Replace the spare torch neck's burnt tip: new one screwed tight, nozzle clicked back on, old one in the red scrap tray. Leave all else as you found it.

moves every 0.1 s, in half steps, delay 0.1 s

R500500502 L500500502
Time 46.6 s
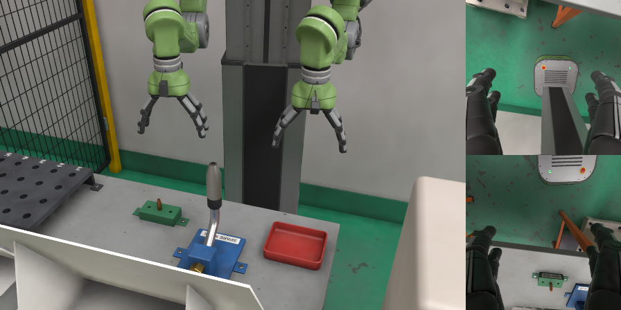C533 R463632485500600500599500485126t518426647i518574647m482574647r482426647e470596556 L541632467500600500401500515126t518574647i518426647m482426647r482574647e567596535

R500494502 L500494502
R502480500e500480500 L502480502e500480500
R502464500e500466500 L502464500e500464500
R500452502e500456500 L500452500e498458498
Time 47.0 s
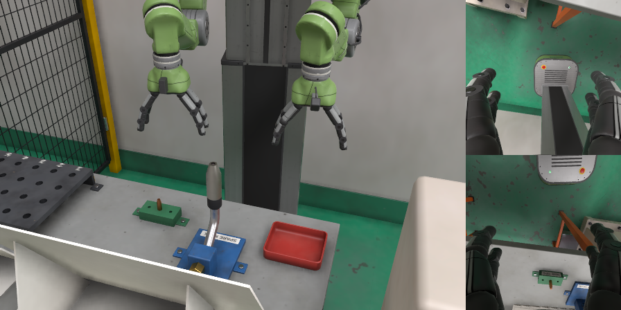C533 R463629484500600500599500485126t518426647i518574647m482574647r482426647e470594556 L542629467500600500401500515126t518574647i518426647m482426647r482574647e567594535

R500450502e500456500 L500450502e498458498
R500454502e500456500 L500454502e500458500
R500460502e500458502 L500460502e500458502
R500472502e500468502 L500472502e502466502
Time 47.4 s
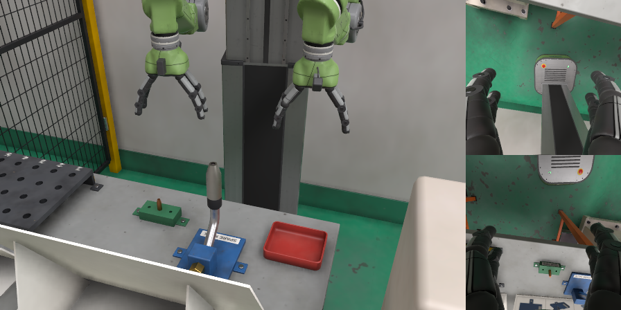C533 R463619485500600500599500485126t518426647i518574647m482574647r482426647e470584556 L541619467500600500401500515126t518574647i518426647m482426647r482574647e567585535

R502488500e500486500 L502488500e502484502
hold
hold
R500498502 L500498502
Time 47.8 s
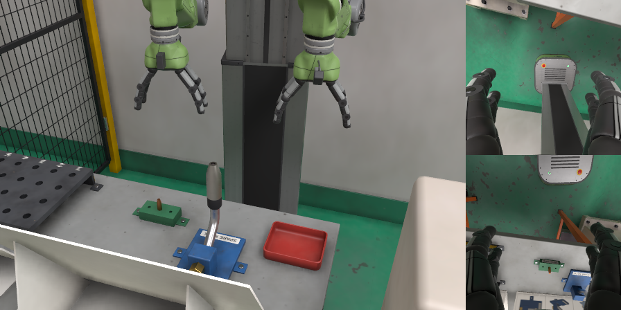C533 R463616484500600500599500485126t518426647i518574647m482574647r482426647e470580556 L542616467500600500401500515126t518574647i518426647m482426647r482574647e567580535

hold
Rt500503500i500497500m500497500r500503500 L498508500t500497500i500503500m500503500r500496500
Rt500509500i500491500m500491500r500509500 L491542494t500491500i500509500m500509500r500491500
Rt500512500i500488500m500488500r500512500 L480562488500498500500t500488500i500512500m500512500r500488500
Rt500510500i500489500m500489500r500511500 L464530478500496500500t500490500i500511500m500511500r500489500e487518473
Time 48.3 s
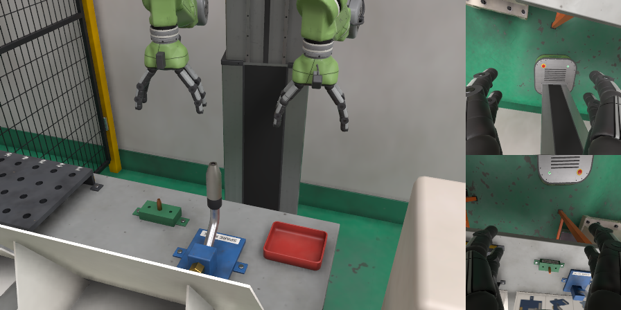C533 R463616485500600500599500485123t518430647i518569647m482569647r482431647e470580556 L541620467500600500401500515124t518570647i518430647m482430647r482569647e567583534

Rt500507500i500489500m500489500r500511500 L451488469500494500500t500493500i500511500m500511500r500489500e480488459
Rt500505500i500489500m500489500r500511500e500502500 L441464461498492502500t500495500i500511500m500511500r500489500e471476447
Rt500505500i500489500m500489500r500511500 L432456457498492502500t500495500i500511500m500511500r500489500
Rt500506500i500489500m500489500r500511500 L426450453500494502500t500494500i500511500m500511500r500489500
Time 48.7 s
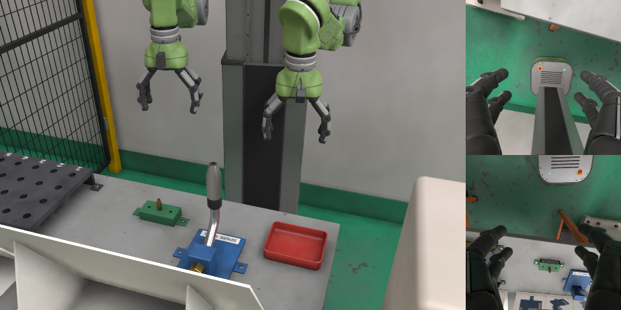C533 R463616484500600500599500485097t518442647i518555647m482555647r482445647e470580556 L531621459500600500401500510097t518558647i518445647m482445647r482555647e562583525

Rt500508500i500489500m500489500r500511500 L425444451500494502500t500493500i500511500m500511500r500489500
Rt500508500i500489500m500489500r500511500 L423436449498492502500t500492500i500511500m500511500r500489500
Rt500509500i500489500m500489500r500511500 L421430448498492502500t500491500i500512500m500512500r500488500
Rt500509500i500488500m500488500r500512500 L421440448498492502500t500491500i500512500m500512500r500488500
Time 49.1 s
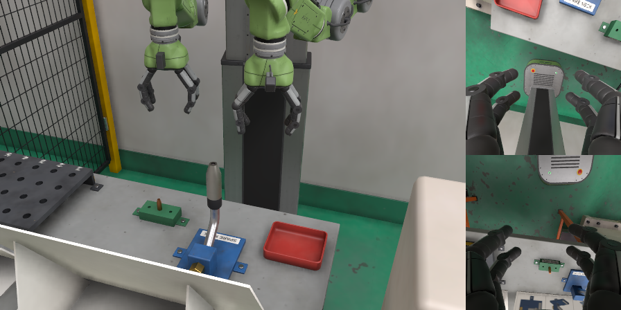C533 R463616484500600500599500485074t518451647i518541647m482541647r482459647e470580556 L514609448501600501400501505075t518549647i518458647m482458647r482541647e551574509

Rt500509500i500488500m500488500r500512500 L423458450498492502500t500491500i500512500m500512500r500488500
Rt500510500i500487500m500487500r500513500 L430478454500494502500t500490500i500506500m500506500r500494500
Rt500512499i500488499m500488499r500512499 L439492460498494502500t500488500i500505500m500505500r500495500
Rt500512499i500494499m500494499r500506499 L453498469t500488500
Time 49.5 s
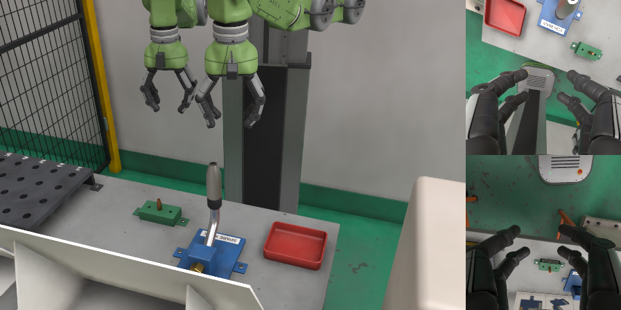C533 R463616484500600500599500485048t518463647i518527647m482527647r482473647e470580556 L497600437501600501400501499050t518538647i518472647m482472647r482528647e538564495

Rt500512500i500496500m500496500r500504500 L472498480497498503500t500490497i500517495m500517495r500483495
Rt500503499i500493498m500493498r500507498 L488498491t500498500i500501500m500501500r500499500
Rt500514495i500475490m500475490r500525490 Lt500499500
Rt500504500i500501500m500501500r500499500 L503498503t500501501
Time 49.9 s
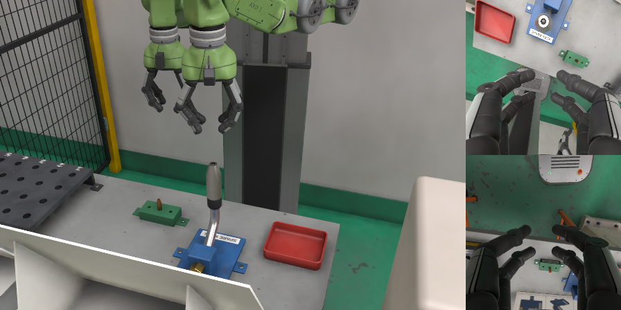C533 R463616484500600500599500485027t518476646i518519646m482519646r482481646e470580557 L489600431501600501400501497028t518525646i518481645m482481645r482518645e533564489

Rt500501502i500508503m500508503r500492503 L503498503
Rt500497503
Lr500501500
L503500503
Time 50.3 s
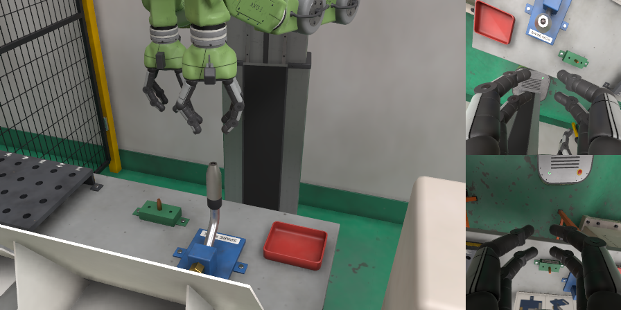C533 R463616485500600500599500485022t518480647i518518646m482518646r482482646e470580556 L489600431500600500400500497035t518526646i518475647m482475647r482525647e533564489

R503498503
L503498503
hold
hold
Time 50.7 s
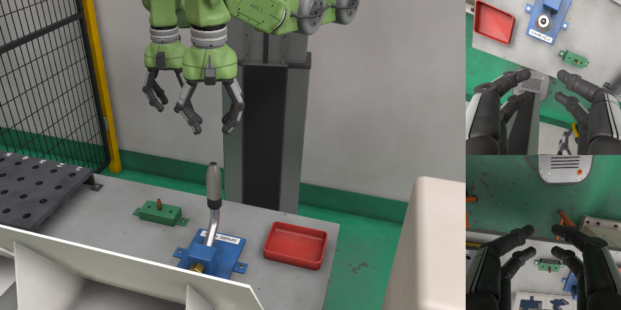C533 R463616485500600500599500485023t518480647i518519647m482519647r482481647e470580557 L489600431500600500400500497035t518526646i518475647m482475647r482526647e533564490

B501501499
B506508492
B514521481
B522533470
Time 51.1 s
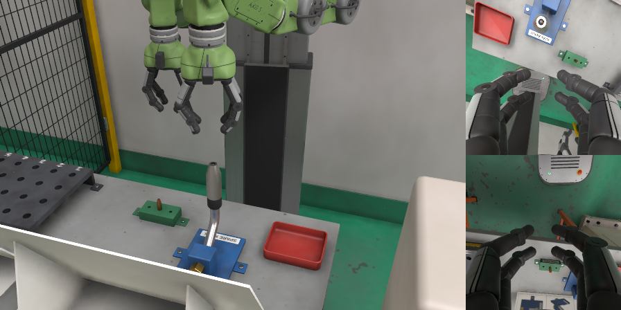C533 R463616484501600500599499483023t518480647i518519647m482519647r482481647e471580556 L488600431500600500400500499035t518526646i518475647m482475647r482526647e533564488

B528540463
B530543460
B529542462
B524534468
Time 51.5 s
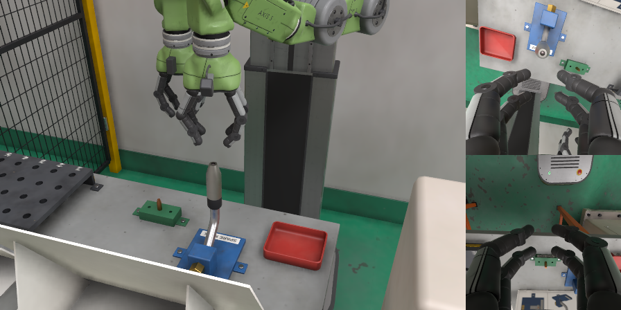C533 R472616475500600500596500472023t518480647i518519647m482519647r482481647e485580547 L491600419499600500401499510035t518526646i518475647m482475647r482526647e540564473

B516522478
B506509491
hold
hold
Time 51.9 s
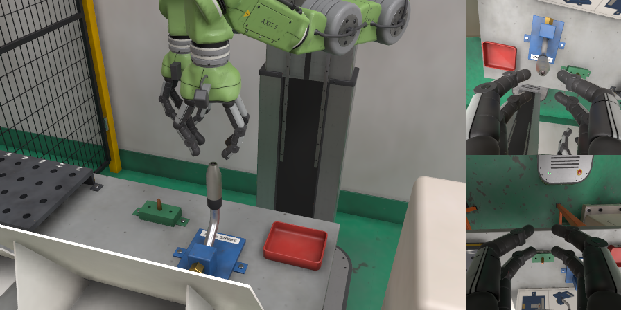C533 R474616470500600501594500467023t518480647i518519647m482519647r482481647e494580541 L490601413500600500401500516035t518526646i518475647m482475647r482526647e543564464

hold
hold
hold
hold
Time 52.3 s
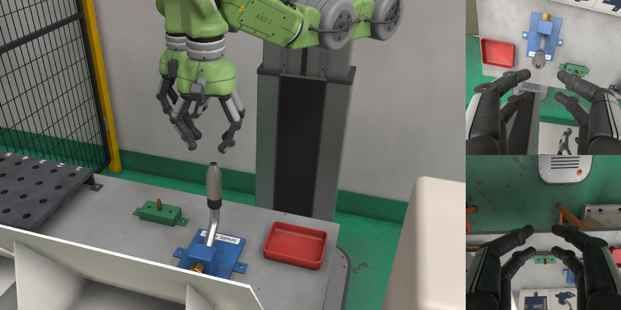C533 R473616472500600500594500467023t518480647i518519647m482519647r482481647e493580541 L489600415500600500401500516035t518526646i518475647m482475647r482526647e543564464

hold
hold
hold
L505512507
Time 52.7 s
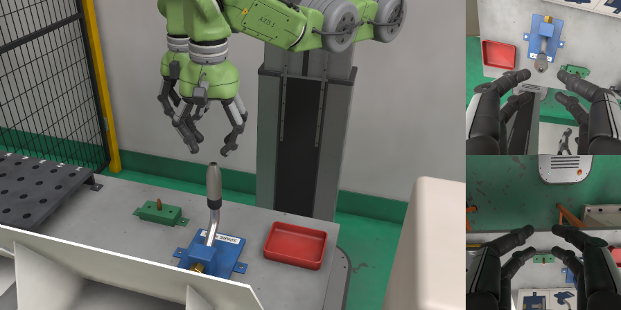C533 R473616471500600500594500467023t518480647i518519647m482519647r482481647e493580541 L490600414500600500401500515035t518526646i518475647m482475647r482526647e543564464

L509528504e505518503
L510536500e509516506
L508540500e509516506
L503540503
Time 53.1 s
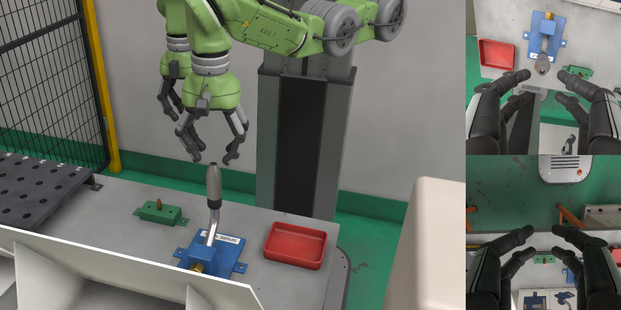C533 R473616472500600500594500467023t518480647i518519647m482519647r482481647e493580541 L491607415500600500401500515035t518526646i518475647m482475647r482526647e544567465

L503536505
L501532504
L502526502
L502514500
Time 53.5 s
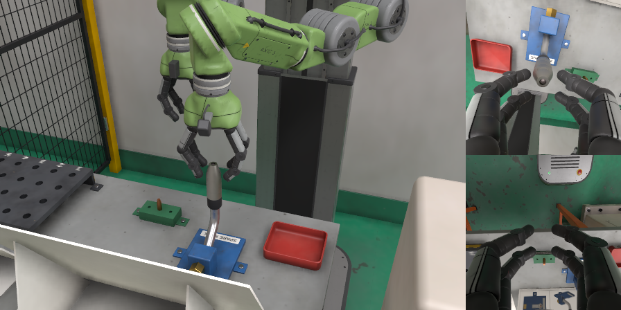C533 R473616472500600500594500467023t518480647i518519647m482519647r482481647e493580541 L491615415500600500401500515035t518526646i518475647m482475647r482526647e545572466

L504504501
hold
hold
hold
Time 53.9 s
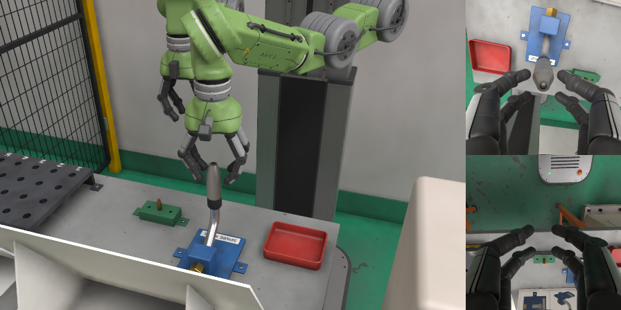C533 R473616472500600500594500467023t518480647i518519647m482519647r482481647e493580541 L491616415500600500401500515035t518526646i518475647m482475647r482526647e546574466

hold
L500500500t500499500i500502499m500502499r500498499
L500502498t500493498i500511497m500511497r500489497
L502502498500498500500t500498500i500503500m500503500r500498500
Lt500496501i500503501m500503501r500497501
Li500497501m500502501r500498501
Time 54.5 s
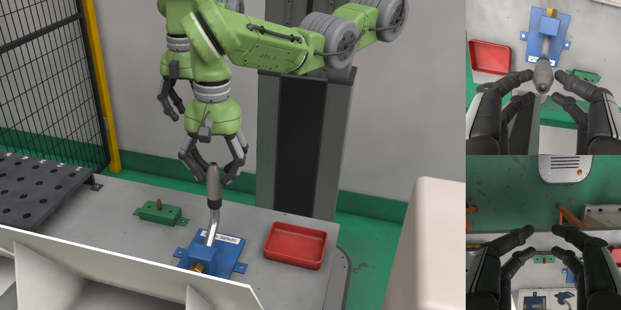C533 R473616472500600500594500467023t518480647i518519647m482519647r482481647e493580541 L491617415500600500401500515026t518522646i518479646m482481645r482520645e545574466

Lt500496500m500504500r500496500
Lt500494500m500505500r500495500
Lt500494500m500504500r500496500
Lt500500499m500504500r500496500
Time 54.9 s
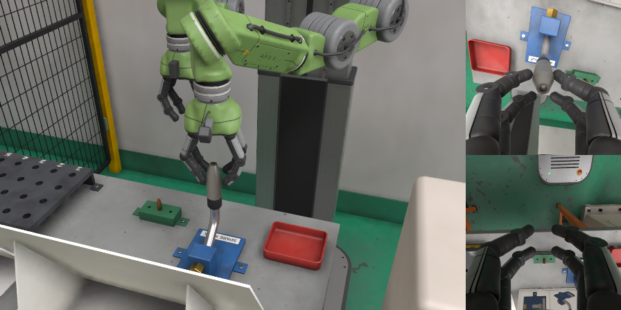C533 R473616472500600500594500467023t518480647i518519647m482519647r482481647e493580541 L491617415500600500401500515026t518519647i518477647m482483646r482517646e545574466

Lt500501499m500505500r500495500
Lm500505500r500495500
Lm500505500r500495500
Lm500505500r500495500
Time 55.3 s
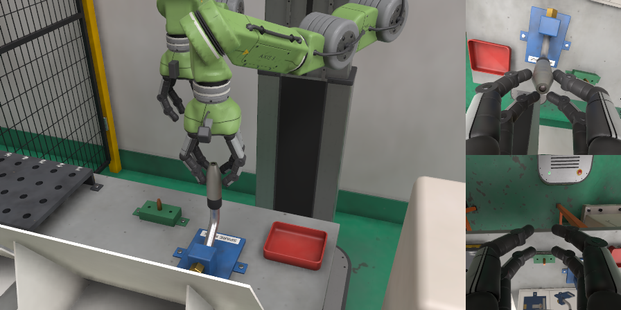C533 R473616472500600500594500467023t518480647i518519647m482519647r482481647e493580541 L491617415500600500401500515027t518519647i518477647m482489647r482512647e545574466

Lm500505500r500495500
Lm500505500r500495500
Lt500488496i500517494m500515492r500485492
Lt500474488i500536482m500533477r500467477
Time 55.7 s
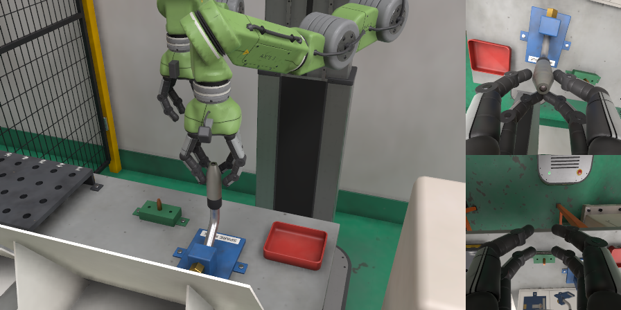C533 R473616472500600500594500467023t518480647i518519647m482519647r482481647e493580541 L491617415500600500401500515027t518520647i518477647m482493647r482507647e545574466

Lt500464478i500548468m500544460r500456460
Lt500465478
L504496501t500464478i500547468m500544461r500456461
L504490501t500465478r500456462
L504486501
L504480501
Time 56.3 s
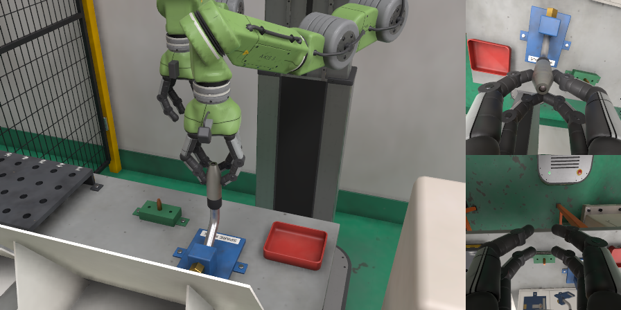C533 R473616472500600500594500467023t518480647i518519647m482519647r482481647e493580541 L491617415500600500401500515019t519516646i518481645m482496645r482505645e545574466

L504472501
L503460503498502502500
L503448503
L503448505
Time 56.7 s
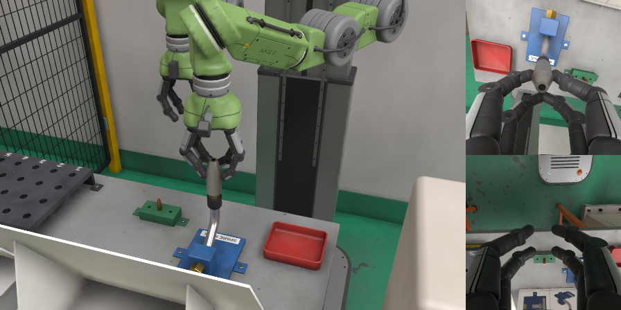C533 R473616471500600500594500467023t518480647i518519647m482519647r482481647e493580541 L491612414499600500401499515019t519516645i518481645m482496645r482505645e545571466

L502442500
L502438498
R501504496500502500500t500501500i500499500m500499500r500501500 L511444498500498498500
R505532487500512500500t500505498i500494498m500494498r500506498 L537468490500492500500e525450506
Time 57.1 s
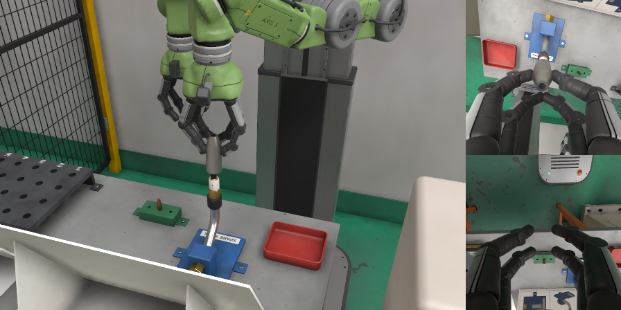C533 R473616472500600500594500467023t518480647i518519647m482519647r482481647e493580541 L491599415499600500401500515019t519516645i518481645m482496645r482505645e545562465

R510556472500526500500t500501500i500499500m500499500r500501500 L565496481500482500500
R517536450500544500500e489532459 L588518480500470500500
R519502430498562502500t500499501e487498438 L600532481500458500500
R523470413498578502500e485480419 L606544492502448500500
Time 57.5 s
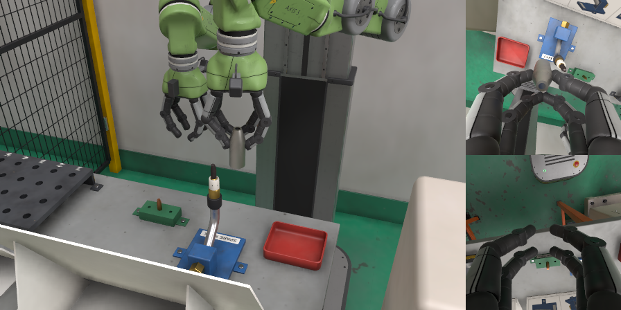C533 R475624465501600501586500449019t518482647i518517646m482517646r482483646e492587535 L503597411499600499400499502019t519516645i518481645m482496645r482505645e553558467

R525448405498586500500e486470405 L605548504502442498500
R525438403498588500500e491458402 L604548510500440498500
R524436401498590502500e494448405 L603548514500440498500e552556536
R526438401496590501500e498446403 L603548514500440498500e548554535
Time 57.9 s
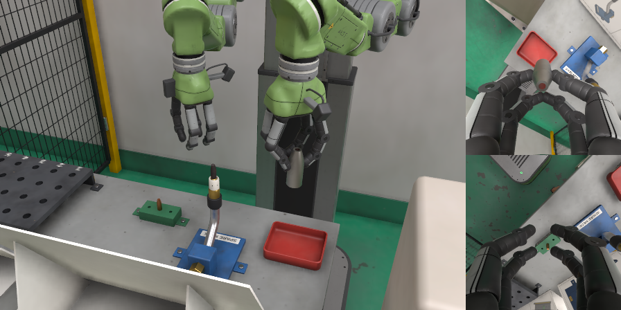C533 R480616444500600501540501408020t518482647i518518647m482518647r482482647e489580516 L526607411499600499408499461019t519516645i518481645m482496645r482505645e566569473

R525444403496590499500e500454406 L604550512500440498500e525526518
R521458412496590499500 L603550506502440498500
R518474426496588501500 L598548503500440498500
R514492446496578501500e503494449 L588544509500448498500e516522512
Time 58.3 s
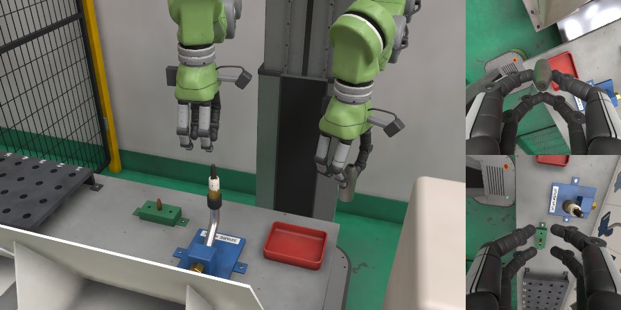C533 R485605423500600501473501404020t518482647i518518647m482518647r482482647e489569495 L549618413499600500435499424019t519516645i518481645m482496645r482505645e577579481

R510504465496568499500 L579536515500456498500
R504516482496550499500e500516482 L559526519498468498500
R499524496498530500500 L539516517500480498500
R500528502498514500500 L518506510500490498500
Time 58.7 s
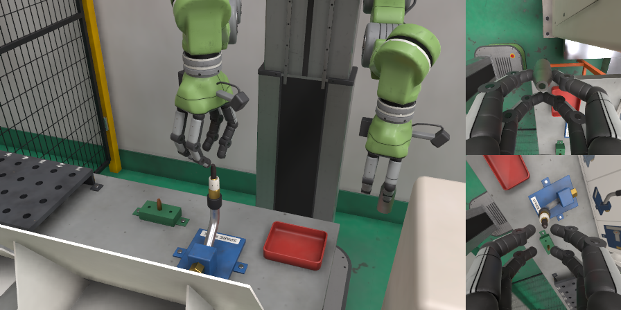C533 R487606414500600501430500429020t518482647i518518647m482518647r482482647e490569486 L566626415499600500464499407019t519516645i518481645m482496645r482505645e582585488

R500524502 L503500505
R498516502
hold
hold
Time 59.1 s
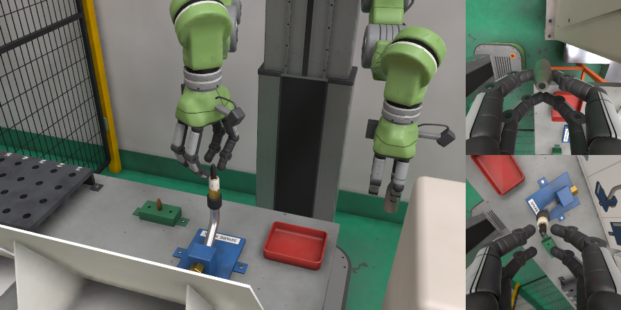C533 R487611413500600500425500434020t518482647i518518647m482518647r482482647e490574486 L568627416500600500468500405019t519516645i518481645m482496645r482505645e582585489

R501498504 Lt499466480i501548467
hold
hold
R499498504
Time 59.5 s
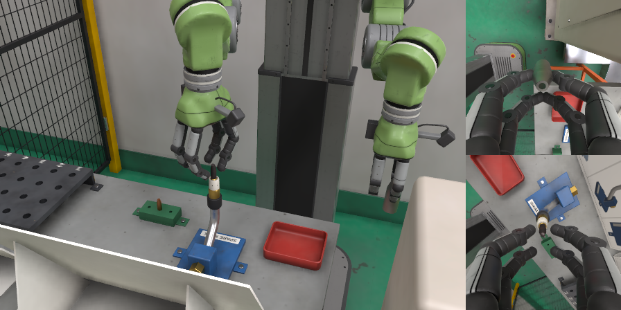C533 R487611413500600500425500434020t518482647i518518647m482518647r482482647e490574486 L568627416500600500468500405019t518516645i518481645m482496645r482505645e582585489

hold
L497498503
hold
hold
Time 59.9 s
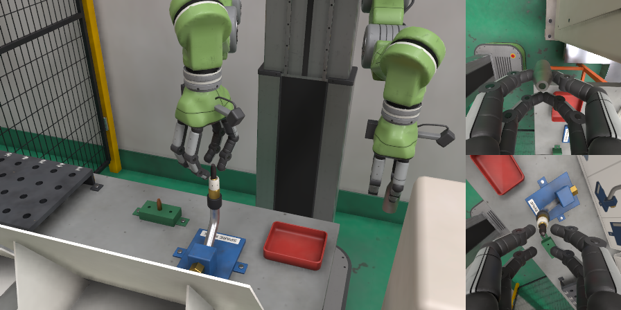C533 R487611413500600500425500433020t518482647i518518647m482518647r482482647e490574487 L568627416500600500468500405019t517516645i518481645m482496645r482505645e582585489

hold
R499502504t500502500i500498500m500498500r500502500
R499504504t500508497i500489496m500489496r500511496
Rt500503500i500498500m500498500r500502500
Rt500504501i500497501m500497501r500503501
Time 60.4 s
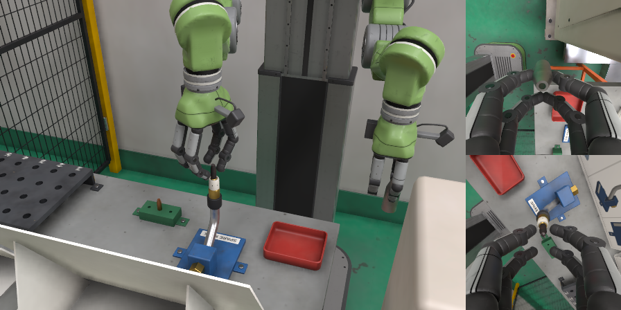C533 R487612414500600500425500433014t518485646i518515646m482515646r482485646e490575487 L568627416500600500468500405019t517516645i518481645m482496645r482505645e582585489

Rt500502501i500503502m500499502r500501502
Rt500505500m500496500r500504500
Rt500501500i500502500m500495500r500505500
Rm500495500r500505500
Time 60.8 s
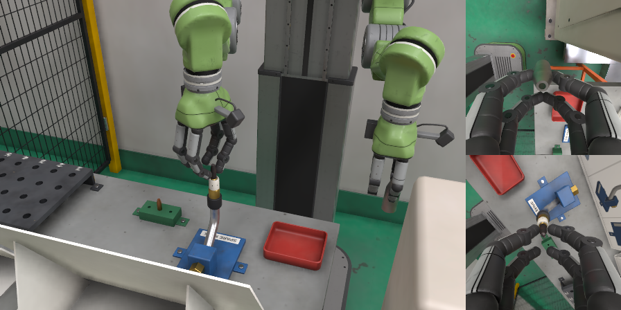C533 R487612414500600500425500433010t518489647i518514647m482511647r482489647e490575487 L568627416500600500468500405019t517516645i518481645m482496645r482505645e582585489

Rm500495500r500505500
Rt500508497i500491497m500492496r500508496 L500498502
Rt500522489i500471485m500474484r500526484
Rt500532479i500458471m500460468r500540468
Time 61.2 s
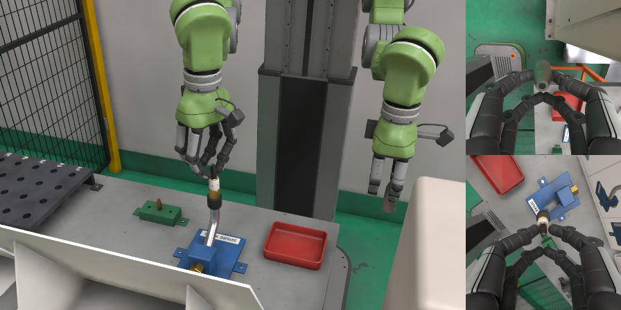C533 R487612414500600500425500433009t518489647i518514646m482506647r482494647e490575487 L568627416500600500468500405019t517516645i518481645m482496645r482505645e582585489

R498498502500490502500t500535475i500456466m500457463r500543463
R496498499500476500500
R495498497500466500500
R493498496500458500500
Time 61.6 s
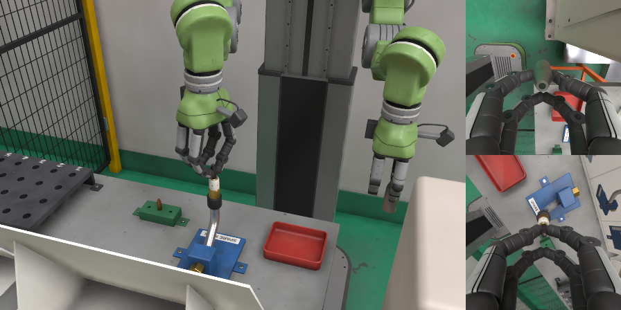C533 R487612414500600500431500427003t519492646i518511645m482504645r482496645e490574487 L568627416500600500468500405019t517516645i518481645m482496645r482505645e582585489

R493498496500450500500
R493498492500440500500
R494498489500418500500 Le499510496
R497496485500396500500
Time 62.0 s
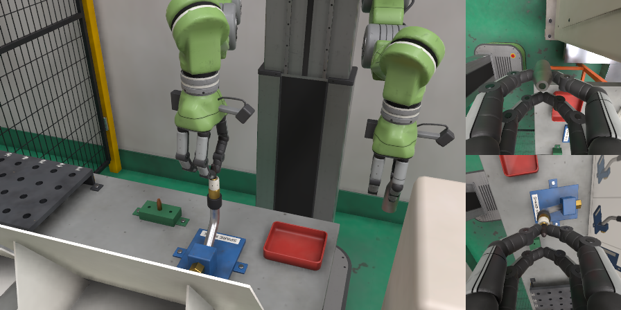C533 R486612412500600501463500407003t520492646i518510645m482504645r482496645e489572486 L568627416500600500468500405019t517516645i518481645m482496645r482505645e582585489

R501496484500386500500e501472488
R506496483498384500500e502468492 Lt501466480i499548466e500498500
R509498486498386500500
R513496488500384500500
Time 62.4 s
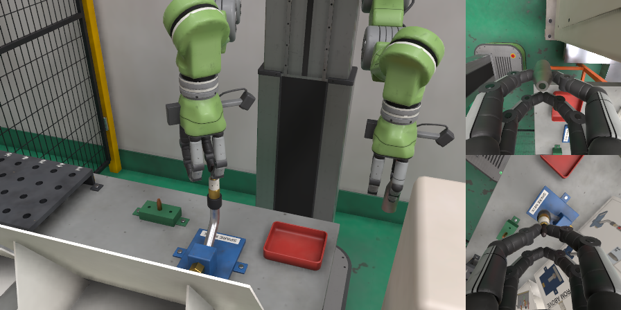C533 R486612408499600500544501410003t520492646i518510645m482504645r482496645e489566484 L568627416500600500468500405019t518516645i518481645m482496645r482505645e582586489

R516496491500384500500
R517498496500386500500
R518496500500386500500
R520496504500384500500e507498497
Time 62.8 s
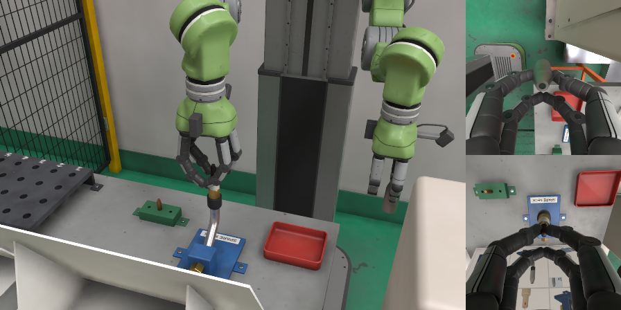C533 R489612406499600500597501478003t520492646i518511645m482504645r482496645e491561482 L568627416500600500468500405019t518516645i518481645m482496645r482505645e582586489

R519498508500386498500e506504501
R516498512502386500500t498533477i501456466e505502503
R515498516502384500500e505502507
R512496519500384500500i501456466e504500511
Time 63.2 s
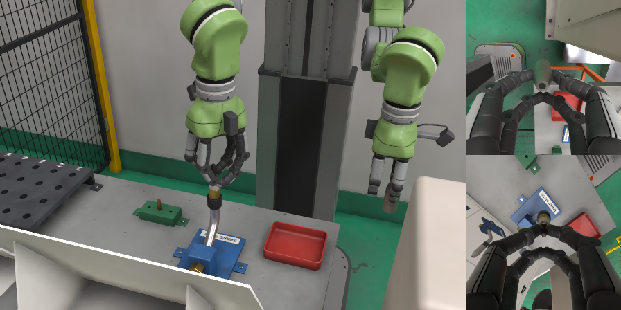C533 R493612406499600500579501561003t519492646i518511645m482504645r482496645e492561483 L568627416500600500468500405019t518516645i518481645m482496645r482505645e582587489

R508496520500386500500i501456466e501502513
R504498521502386500500t500533477i501456466e501500513 Le498502498
R499498522502384500500i501456466e499502514
R495498521502384500500e497506514
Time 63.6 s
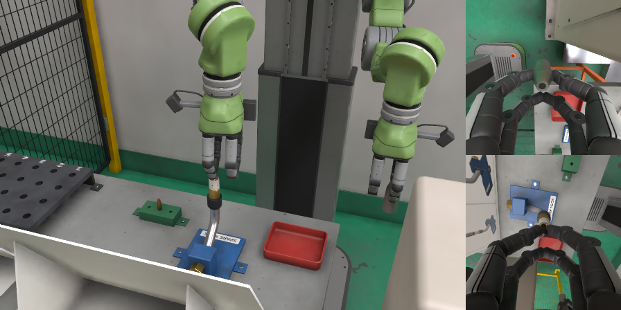C533 R495612410499600500503500600003t518492646i518510645m482504645r482496645e493562487 L568627416500600500468500405019t518516645i518481645m482496645r482505645e582587489

R491496521502384500500e496508511
R486496519500386500500i501456466e494506509
R483498515500386500500i501456466e494504507
R483498513502388500500i501456466e493500503
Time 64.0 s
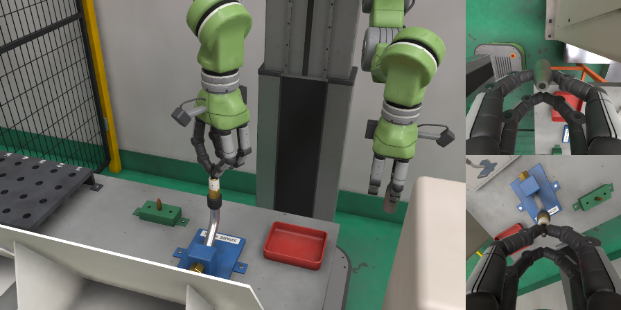C533 R493612414500600500425500566003t519492646i518510645m482504645r482496645e492563490 L568627416500600500468500405019t518516645i518481645m482496645r482505645e582587489

R484496509502408500500i501456466e494500499
R487498505500436500500i501456466e496502499
R491498504500466500500i501456466
Ri501456466
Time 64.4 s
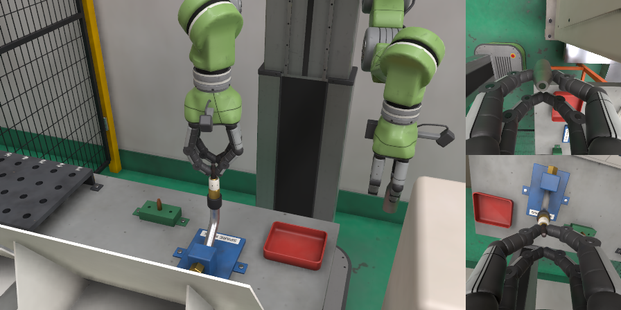C533 R491612415500600500400500503003t519492646i518510645m482504645r482496645e491564491 L568627416500600500468500405019t518516645i518481645m482496645r482505645e582587489

Ri501456466
Ri501456466
Rt499526484i501464477m500466475r500534475
Rt500510496i501486495m500487494r500513494
R497498503500506502500t500499500i500500501m500500501r500500501
